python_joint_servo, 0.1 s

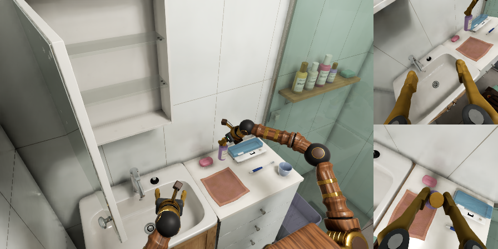R joints 127 19 53 64 -64 -53 -155, 686 -150 1060, 58 14 -81, 22 -98 -1, 26. L joints 138 76 84 127 93 64 29, 438 257 1159, 78 -35 -52, -46 -88 -10, 85. Torso joints 290. Camera -83 440 1923, 71 -34 -62, -44 -90 -1
right.servo_j([2.216, 0.330, 0.924, 1.120, -1.114, -0.919, -2.701])
right.gripper.move(0.026)
left.servo_j([2.414, 1.323, 1.460, 2.224, 1.615, 1.109, 0.505])
left.gripper.move(0.085)
torso.move(0.290)

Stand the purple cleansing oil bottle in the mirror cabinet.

right.servo_j([2.291, 0.316, 0.993, 1.190, -1.063, -0.970, -2.752])
right.gripper.move(0.001)
left.servo_j([2.279, 1.207, 1.400, 2.197, 1.504, 0.834, 0.463])
